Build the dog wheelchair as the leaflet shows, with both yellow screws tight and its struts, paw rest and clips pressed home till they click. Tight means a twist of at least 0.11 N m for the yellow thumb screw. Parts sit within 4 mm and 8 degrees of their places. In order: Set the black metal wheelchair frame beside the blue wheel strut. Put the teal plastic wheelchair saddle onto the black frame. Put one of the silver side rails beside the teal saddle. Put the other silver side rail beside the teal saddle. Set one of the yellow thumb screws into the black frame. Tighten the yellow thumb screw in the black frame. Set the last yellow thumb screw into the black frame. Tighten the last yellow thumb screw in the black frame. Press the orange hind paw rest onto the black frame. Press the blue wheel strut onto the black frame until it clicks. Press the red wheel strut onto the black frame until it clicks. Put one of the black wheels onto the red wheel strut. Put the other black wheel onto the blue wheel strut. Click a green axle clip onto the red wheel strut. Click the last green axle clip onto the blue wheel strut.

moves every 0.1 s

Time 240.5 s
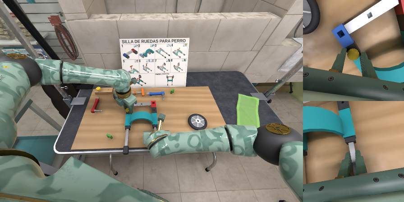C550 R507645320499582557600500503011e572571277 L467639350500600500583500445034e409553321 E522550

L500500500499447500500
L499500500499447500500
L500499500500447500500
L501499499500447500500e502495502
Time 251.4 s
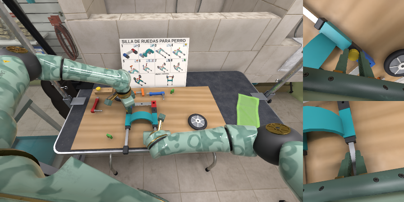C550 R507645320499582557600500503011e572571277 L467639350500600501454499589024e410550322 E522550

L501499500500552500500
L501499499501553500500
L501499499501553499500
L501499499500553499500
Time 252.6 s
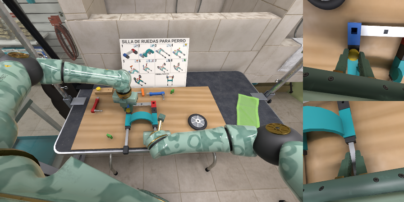C550 R507645320499582557600500503011e572571277 L467639350499600501599501485024e410553322 E522550

L501499499500517499500
L500499499500517499500
L500499499500518499500
L500499499500528499500
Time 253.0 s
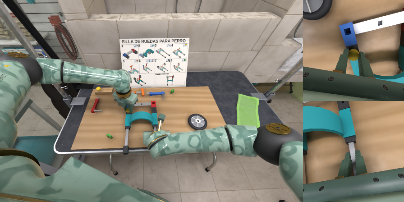C550 R507645320499582557600500503011e572571277 L467639350499600501591501459024e409553321 E522550

L500499500500542499500
L500499500500550499500
L500499499500552500500e499500499
L500499499500537500500
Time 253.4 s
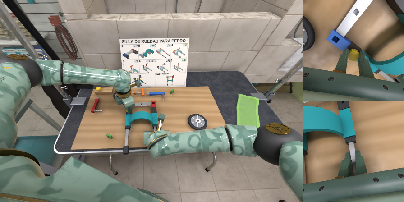C550 R507645320499582557600500503011e572571277 L467639350500600500553500415024e409554321 E522550

L500499500500516500500
hold
hold
L500499499500500500510
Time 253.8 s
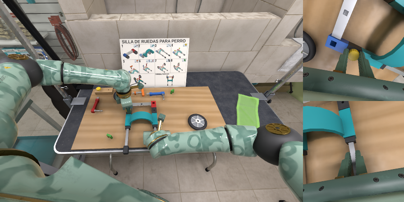C550 R507645320499582557600500503011e572571277 L468640350500600500531500405024e409554321 E522550

hold
L500500500500499500500
L500500500500484500500
L500500499500464500500
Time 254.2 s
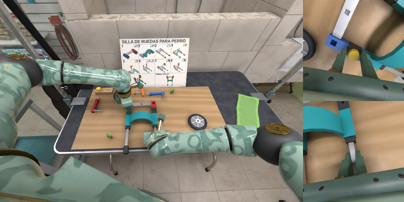C550 R507645320499582557600500503011e572571277 L468640350500600500540500408034e409554321 E522550

L500500499500451500500
L500500500500448500500
L500499500499448500500e501495502
L500499500499448500500
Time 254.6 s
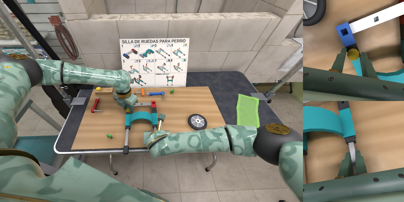C550 R507645320499582557600500503011e572571277 L467640350500600500592500460034e409553321 E522550

L500499500500447500500
L500500499500447500500
L500500499500448500500
L500500500499448500500e502496502
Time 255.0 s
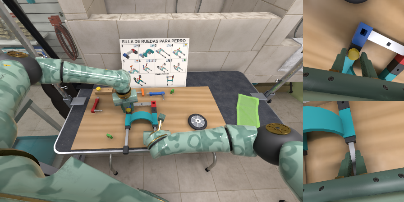C550 R507645320499582557600500503011e572571277 L467640350500600501593500537034e409553321 E522550

L501499500499448500500
L501499500500448500500
L500499499500448500500
L499500499499447500500
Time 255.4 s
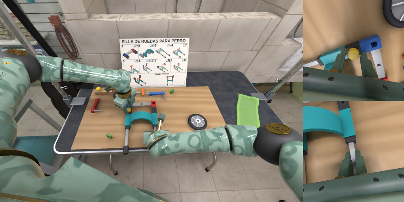C550 R507645320499582557600500503011e572571277 L468639350500600501549499587034e410551322 E522550

L500500500499447500500e501496501
L500500500500448500500
L500499499500448500500
L500499499499448499500
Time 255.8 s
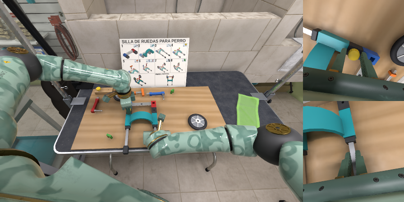C550 R507645320499582557600500503011e572571277 L467639350500600501464499593034e410550322 E522550

L500499500499447499500e502495502
L500500500499447500500
L501500499499448500500
L500500499500448500500
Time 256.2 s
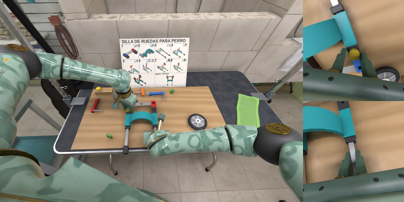C550 R507645320499582557600500503011e572571277 L468639350500600500408500540034e411549323 E522550

L499500500500448500500
L500499500499448500500
L500499500499463500500
L500499499500484500500
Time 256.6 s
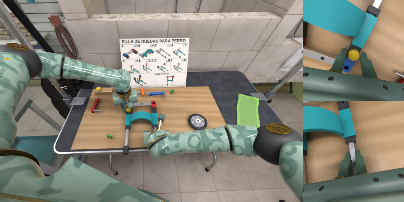C550 R507645320499582557600500503011e572571277 L468639350500600500403500476034e411548323 E522550

hold
L500500500
hold
hold
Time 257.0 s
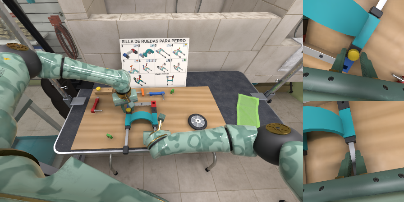C550 R507645320499582557600500503011e572571277 L467639350500600501405500469034e411548323 E522550

hold
L500499499500500500466
hold
hold
hold
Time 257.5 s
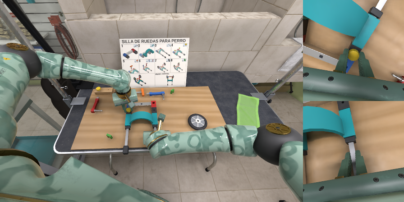C550 R507645320499582557600500503011e572571277 L467639350500600500405500469024e411548323 E522550

L500499500500507500500e502497501
L500499500500526500500
L500499500500543500500
L500500499501550500500
